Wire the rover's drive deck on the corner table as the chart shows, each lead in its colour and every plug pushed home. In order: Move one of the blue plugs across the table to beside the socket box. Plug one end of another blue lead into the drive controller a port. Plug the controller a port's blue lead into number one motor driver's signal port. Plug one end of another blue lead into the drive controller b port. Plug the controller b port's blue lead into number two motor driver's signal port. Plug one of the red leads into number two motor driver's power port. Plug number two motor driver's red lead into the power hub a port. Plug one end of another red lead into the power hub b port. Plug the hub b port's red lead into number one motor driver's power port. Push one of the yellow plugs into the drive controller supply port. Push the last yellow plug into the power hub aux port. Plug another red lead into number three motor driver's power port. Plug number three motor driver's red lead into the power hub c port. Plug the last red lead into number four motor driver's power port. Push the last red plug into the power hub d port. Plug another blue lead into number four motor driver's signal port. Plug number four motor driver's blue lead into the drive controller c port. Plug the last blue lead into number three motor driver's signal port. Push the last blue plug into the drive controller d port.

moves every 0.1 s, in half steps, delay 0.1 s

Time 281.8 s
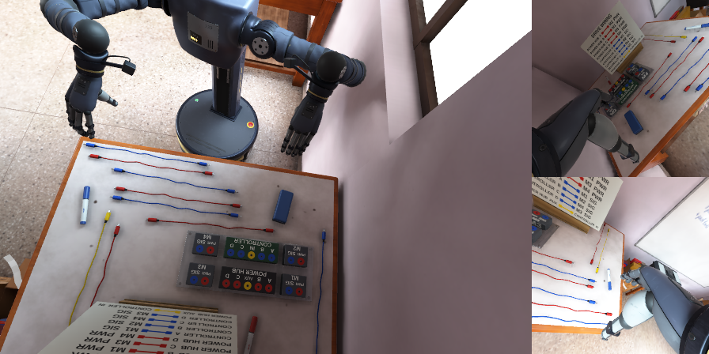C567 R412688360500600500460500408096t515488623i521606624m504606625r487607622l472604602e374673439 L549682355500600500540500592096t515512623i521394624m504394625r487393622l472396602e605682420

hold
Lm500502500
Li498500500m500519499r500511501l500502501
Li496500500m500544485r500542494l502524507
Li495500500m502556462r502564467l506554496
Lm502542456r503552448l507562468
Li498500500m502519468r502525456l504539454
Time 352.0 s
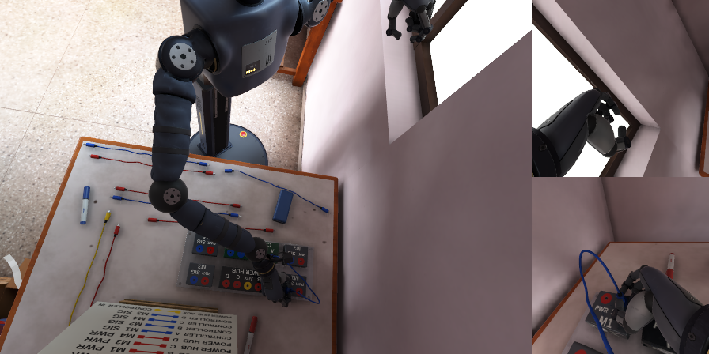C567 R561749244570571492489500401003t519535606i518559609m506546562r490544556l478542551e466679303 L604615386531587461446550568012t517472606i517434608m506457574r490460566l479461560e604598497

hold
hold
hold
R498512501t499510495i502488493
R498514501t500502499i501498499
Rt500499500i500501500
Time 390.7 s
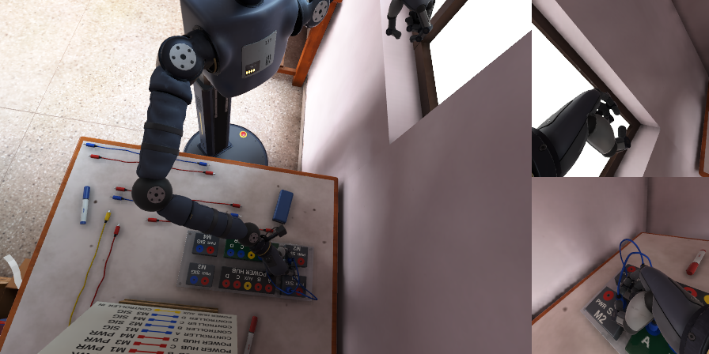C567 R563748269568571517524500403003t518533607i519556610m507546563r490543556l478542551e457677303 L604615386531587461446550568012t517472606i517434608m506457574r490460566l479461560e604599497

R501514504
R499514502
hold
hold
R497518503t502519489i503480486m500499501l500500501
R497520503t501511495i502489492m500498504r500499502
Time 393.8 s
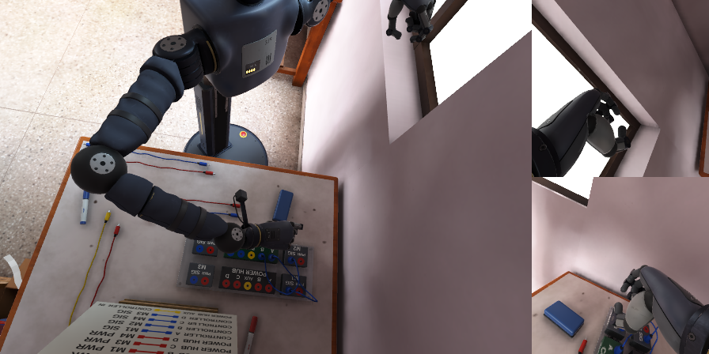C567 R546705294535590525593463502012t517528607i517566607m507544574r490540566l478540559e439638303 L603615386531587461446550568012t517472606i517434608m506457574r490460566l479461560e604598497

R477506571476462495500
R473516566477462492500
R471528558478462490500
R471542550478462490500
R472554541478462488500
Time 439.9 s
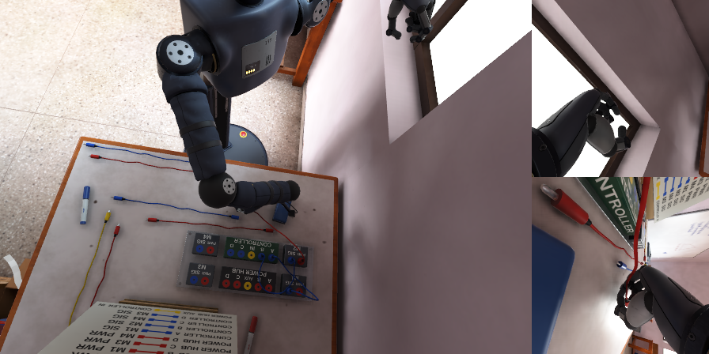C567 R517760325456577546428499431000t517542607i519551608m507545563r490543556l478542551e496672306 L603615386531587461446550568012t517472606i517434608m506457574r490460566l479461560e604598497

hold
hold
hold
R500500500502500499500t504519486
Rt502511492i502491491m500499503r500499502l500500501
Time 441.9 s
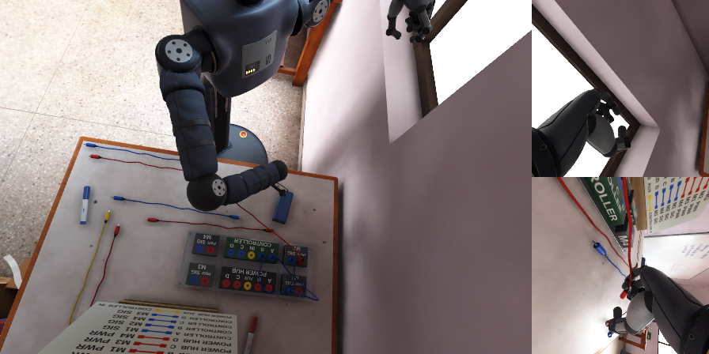C567 R504749331444574537444500417023t516520606i517574608m507543574r490540566l479539559e490665302 L603615386531587461446550568012t517472606i517434608m506457574r490460566l479461560e604598497

hold
hold
Ri499500500
R502506501499502496500t499493504i498508504
R510518505493502492500t499489511i498517514
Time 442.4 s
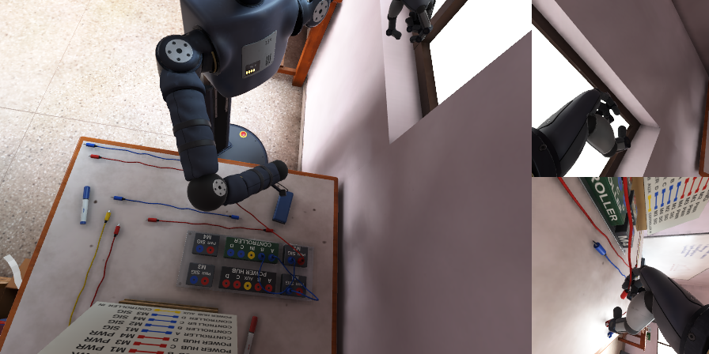C567 R504750331445575537444500417025t516519607i516575609m506543574r490540566l479539559e491665302 L603615386531587461446550568012t517472606i517434608m506457574r490460566l479461560e604598497

R517528508489502484500t499489512i498518514
R520536511486500479500i500508508
R518538511486500479500t499497504i501498501
R513532509488500481500
R510522505489500484500t500499501i500497499
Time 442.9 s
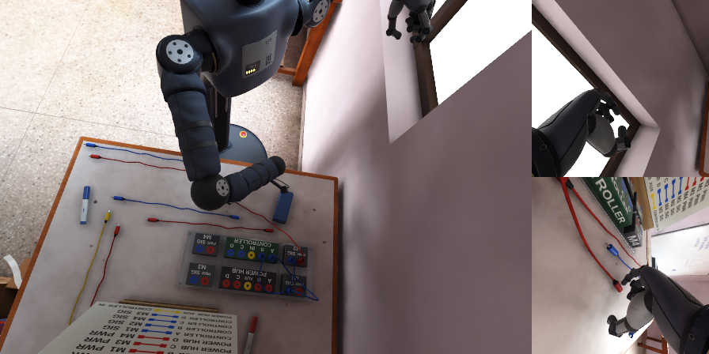C567 R509759333458586529444500417043t515508620i515589621m506543574r490540566l479539559e492670303 L604615386531587461446550568012t517472606i517434608m506457574r490460566l479461560e604598497

R505512503492500488500
R501510502495500491500t501498501i501498500
hold
Rt503496501
Ri503497501
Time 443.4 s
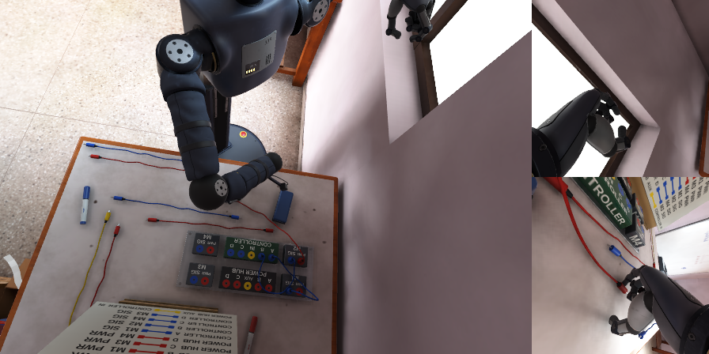C567 R510760333464590525443500418042t512509620i513589620m506543574r490540566l479539559e491669303 L603615386531587461446550568012t517472606i517434608m506457574r490460566l479461560e604598497

R498508501499500498500t504495501i503496501
R498506499496500495500i504496501
R497500497t505494501
R496488493t505495500
R495472489503498503500t504497500e493474492
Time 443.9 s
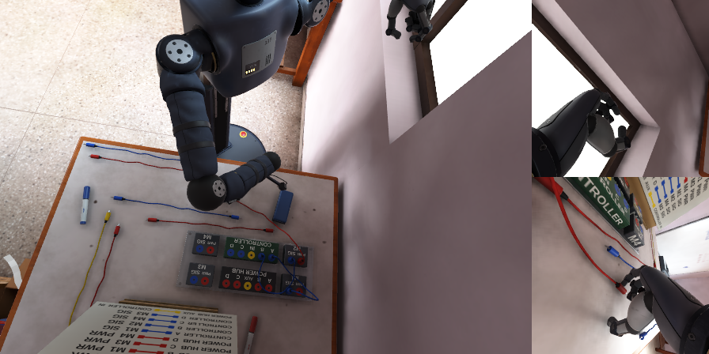C567 R509759333466591523443500418045t515505621i516586621m506543574r490540566l479539559e490669303 L603615386531587461446550568012t517472606i517434608m506457574r490460566l479461560e604598497

R492458488510500512500t501501499i499500500
R493458490514500521500t499503500i498502500
R494466493515500525500t498503500
R497478497514500519500
R500490500507500510500
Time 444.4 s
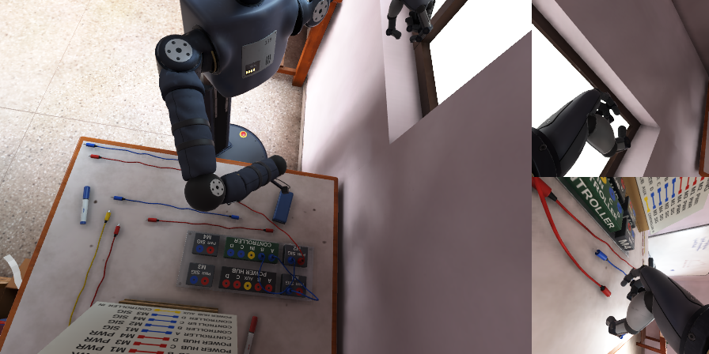C567 R507749331453582533443501418044t515506620i515587621m506543574r490540566l479539559e490663301 L603615386531587461446550568012t517472606i517434608m506457574r490460566l479461560e604598497

R500498500
hold
hold
hold
R499504498501498502500t500501498i500497495
R499506496503496503500t501508490i501489486
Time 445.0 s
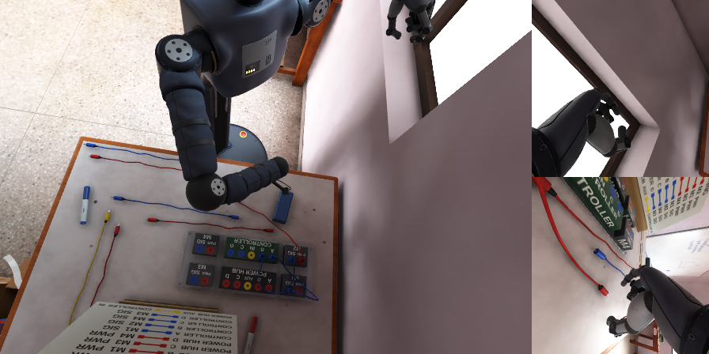C567 R507749331451581533444500417043t515507620i515586621m506543574r490540566l479539559e490663301 L603615386531587461446550568012t517472606i517434608m506457574r490460566l479461560e604598497

R496508495503494503500t501512486i501489487
R496508495501494504500t501511489i501490492
R496508495502494506500t501509494i501491498
R496508495504494505500t501509499i501495500
R496508495503492503500t501508500i501495500
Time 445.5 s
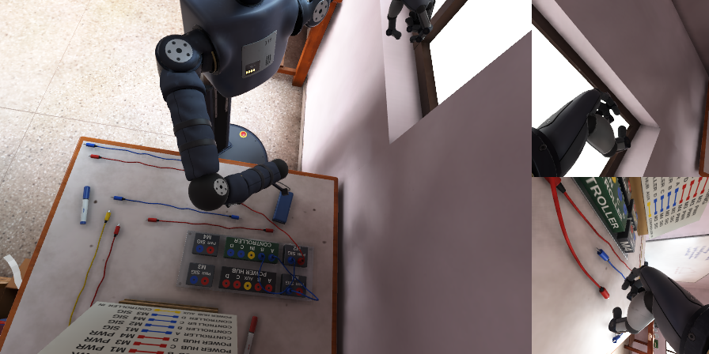C567 R506751329446577533448500414019t517523607i517570608m506543574r490540566l479539559e492665302 L603615386531587461446550568012t517472606i517434608m506457574r490460566l479461560e604598497

R496508495503494503500t500498499i501498499
R496506495503494503500t500502498i501492497m500500498r500500498l500500498
R496506495501494504500t500500499i500498500m500501500r500500501l501500500
R499506496501496504500r500500501l500500501
R499504498501498504500i500500501r500500501l500500501
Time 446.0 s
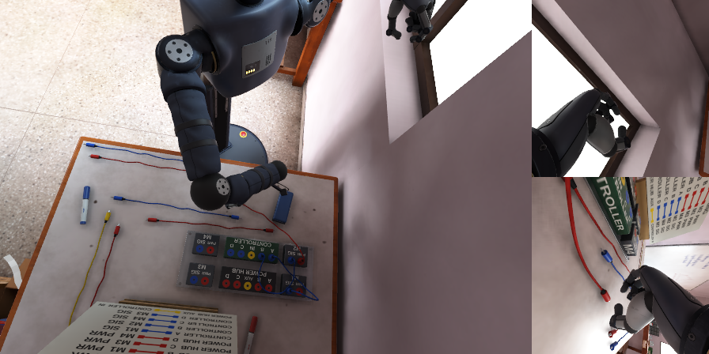C567 R505753328442575531453500412013t517526606i518565607m506543573r490540565l479539559e492666302 L603615386531587461446550568012t517472606i517434608m506457574r490460566l479461560e604598497

R500502500501498502500t501506498i501493497m500500498r500500498l500500499
Rt501502501i499500500m500500501r500501500l501500500
Rt500501501i499502501m500500501r500500501
Rr500500501l500500501
R500502500
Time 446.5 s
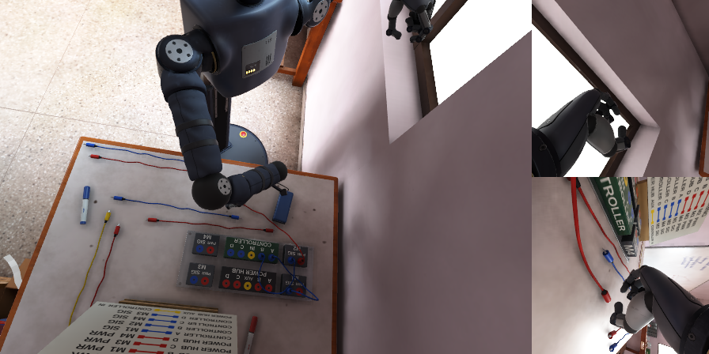C567 R505753328441574531454500411011t517528606i517565608m506544574r490540566l479539560e493666303 L603615386531587461446550568012t517472606i517434608m506457574r490460566l479461560e604598497

R500514500
R500526500
R498528501
R499526498
R499522498
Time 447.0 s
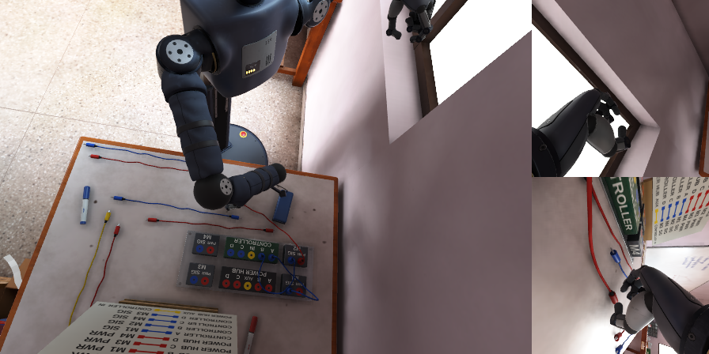C567 R505759328441574531454500411012t517528606i517566608m506544574r490540566l479539560e494670304 L604615386531587461446550568012t517472606i517434608m506457574r490460566l479461560e604598497

R500518500
R501514502
R500510500
R500506500
hold
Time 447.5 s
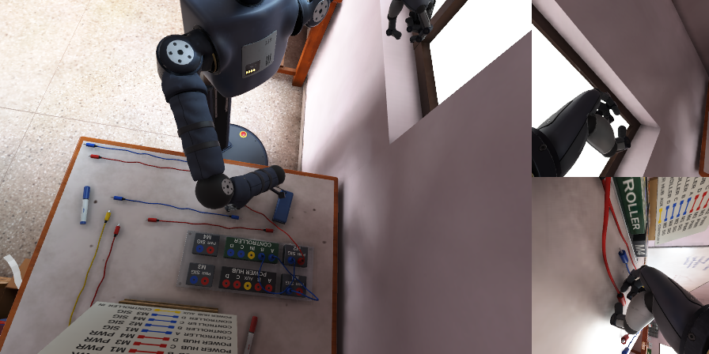C567 R505762328441574531454500411012t517528606i517566608m506544574r490540566l479539560e495672305 L603615386531587461446550568012t517472606i517434608m506457574r490460566l479461560e604598497

hold
hold
Rt501505500i501495500
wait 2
R500502500i500495500
Ri500495500
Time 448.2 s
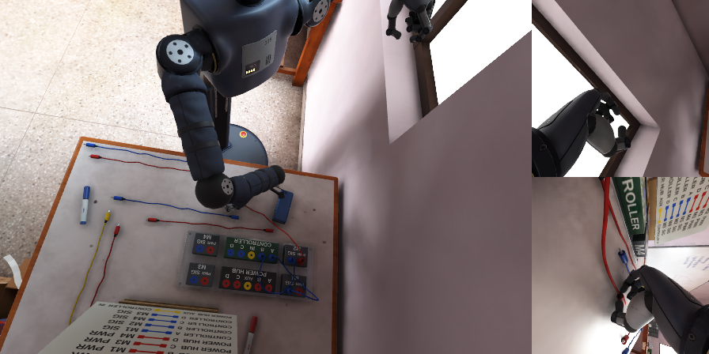C567 R505762328441574531454500411006t517533606i518563608m506544574r490540566l479539560e495672305 L603615386531587461446550568012t517472606i517434608m506457574r490460566l479461560e604598497

Rt500501500i500495500
Rt500502500i501495500
Rt500503500i501495500
Rt501502499i501497499
Rt501509495i502491494m500500497r500500497l500500498
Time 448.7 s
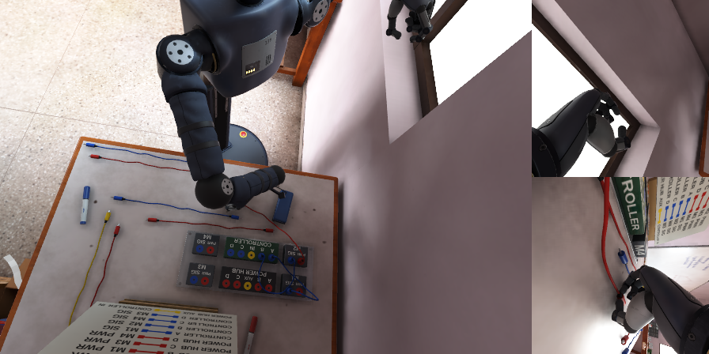C567 R505762327441574531454500411003t517534606i518560608m506544574r490540566l479539560e494672305 L603615386531587461446550568012t517472606i517434608m506457574r490460566l479461560e604598497

Rt502515491i503485490l501500497
Rt502516491i503484490m500500497r500500497
Rt502517490i503483490m500500497r500500497l501501497
Rm500500497r500500497
Rm500500497r500500497l500500498
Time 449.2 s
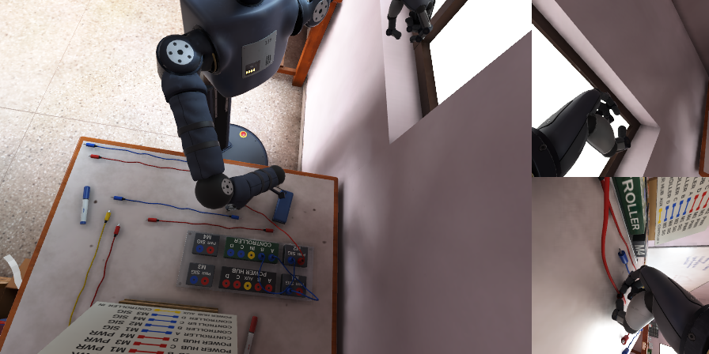C567 R505762328441574531454500411002t518535606i519559608m506544570r490540562l479540556e494672305 L603615386531587461446550568012t517472606i517434608m506457574r490460566l479461560e604598497

Rm500500497r500500497l500500498
hold
R501498502m500500497r500501497l500501498e504492499
R501486502
R501468498499498498500t502515491i503484490m500500497l500501498
R507454490496498493500t501511494i502488493m500501497r500501498l500501498
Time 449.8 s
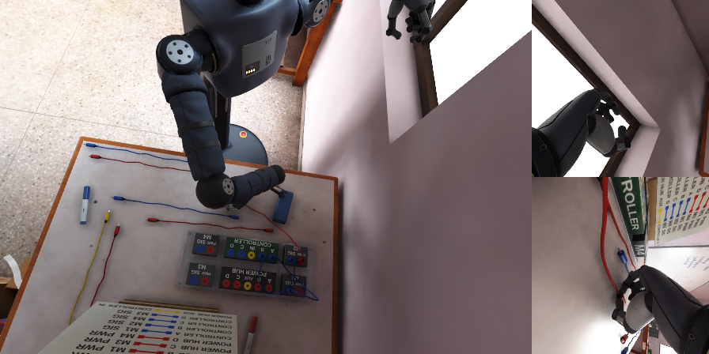C567 R505760328441574531454500411002t518535606i519559608m506544565r490541557l479541552e494669304 L604615386531587461446550568012t517472606i517434608m506457574r490460566l479461560e604598497

R520440477494494485500t501507496i501492496
R534422459488490474500r499501499l500501499
R541410448484488467500r499502500e467416478
R540406445484486465500t501508495i502491495e455412480
R538406445486486465500t501508496i502492496r500501500e444420485
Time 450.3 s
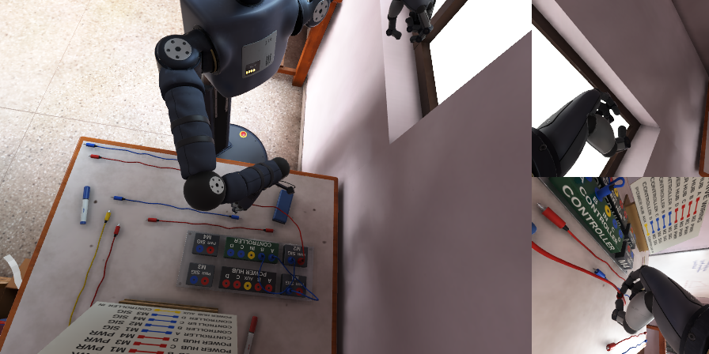C567 R512743319453586521460500408003t518534606i518559608m506545562r490542556l478542551e489655299 L604615386531587461446550568012t517472606i517434608m506457574r490460566l479461560e604598497

R536406444487486462500i502491495e437426491
R536412437487486462500i501492496
R538422429488484460500
R540440415488484458500
R540460403490484457500i501491495e421486506
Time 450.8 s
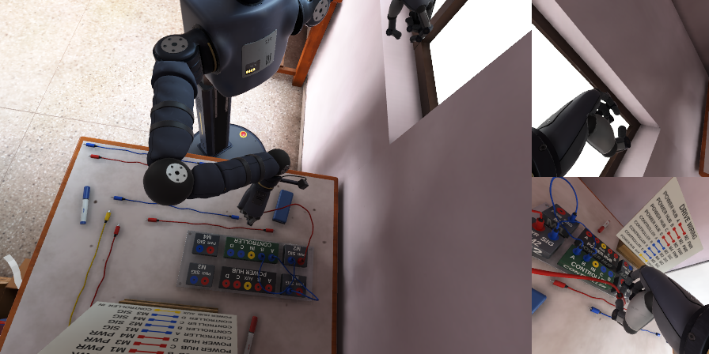C567 R524718300489599504474501403003t518534606i519559608m506545562r490543556l478542551e466636297 L604615386531587461446550568012t517472606i517434608m506457574r490460566l479461560e604598497

R538480393490486459500e427500507
R534494388493486460500t501511494i502490494e433514507
R532502387493486460500t501512493i502488493e442522507
R527508386494486458500t501514492i503486492e454528507
R528520388495486456500t501516491i503485491
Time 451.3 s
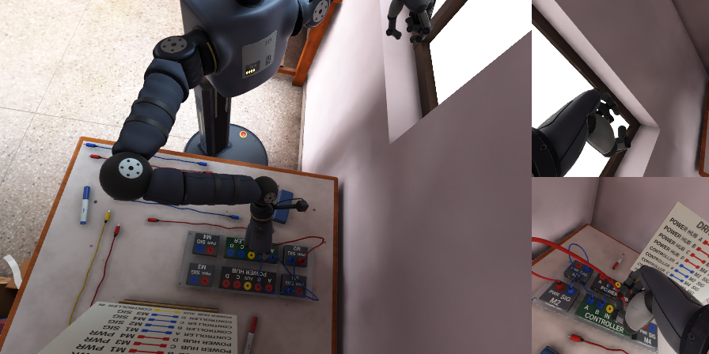C567 R535714274521598498487501401003t518534606i518559608m506545562r490543556l478542551e453638299 L603615386531587461446550568012t517472606i517434608m506457574r490460566l479461560e604598497

R525538393495484456500t502518489i504483489
R521560406497484453500
R516586427499484452500t502518489i503482489
R507598454500486458500
R503598480502490470500
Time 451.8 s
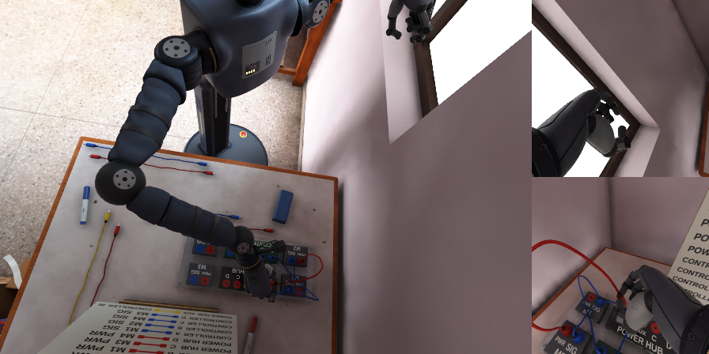C567 R543728247561579502503500400002t518534606i518558608m506545562r490543556l478542551e447657300 L603615386531587461446550568012t517472606i517434608m506457574r490460566l479461560e603599497

R499582496501496481500
R499560502e504558513
R499536504
R501514502
Rt502515492i503486491
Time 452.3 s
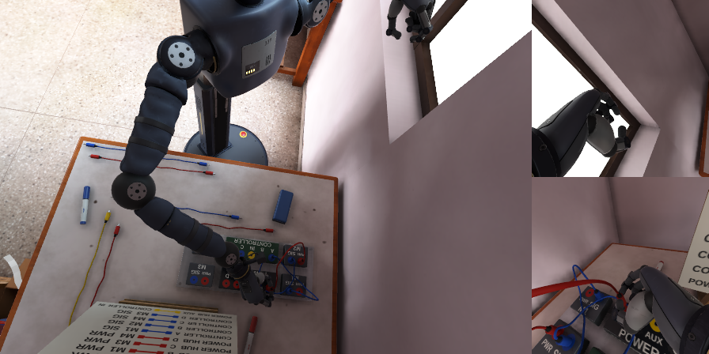C567 R544743246570571505507500400002t518534606i519558608m506545562r490543556l478542551e448669302 L603615386531587461446550568012t517472606i517434608m506457574r490460566l479461560e604598497

Rt501510495i501490494m500501499r500501499
Rt501509495i502492495m500501500
hold
hold
hold
